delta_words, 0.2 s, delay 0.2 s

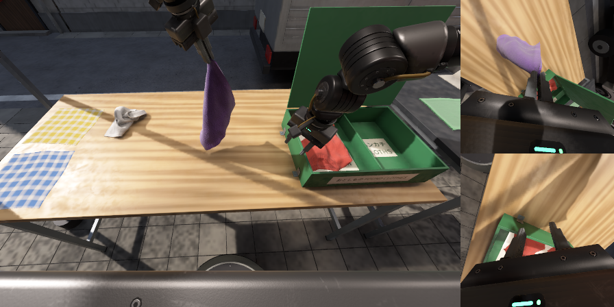R 208 411 354, -9 98 17, -72 -18 67, 48. L -62 208 501, 25 91 33, 66 -41 63, 4. Base. Head 0 52. Camera 1373, 0 79 61, 100 0 0

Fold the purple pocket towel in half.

R right 0 L right 61 up 10 away 32 tipaway 1 ccw 3 tipright 3 open 2 B500500500
